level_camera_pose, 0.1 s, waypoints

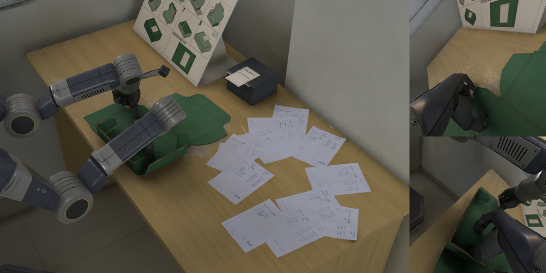R -165 1042 1092, 0 100 1, -59 0 81, 36, tips 16 21 124, 24 72 126, 7 72 125, -10 40 67, -21 39 60. L -212 1060 1289, 3 99 -10, 28 -11 -95, 29, tips 16 -17 107, 16 -78 107, 6 -44 74, -10 -40 66, -22 -39 60. Base. Camera 1060, 0 67 74, 100 0 0
R459760523500600501441500581036t500500500i500500500m500500500r500500500l500500500 L447765572503599490528489405029t500500500i500500500m500500500r500500500l500500500 B500500500

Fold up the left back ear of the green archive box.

R459763523501600498442502581039t498499500i500505501m499501499l500500499 L448763571503599490527489404029t500500499i500501500
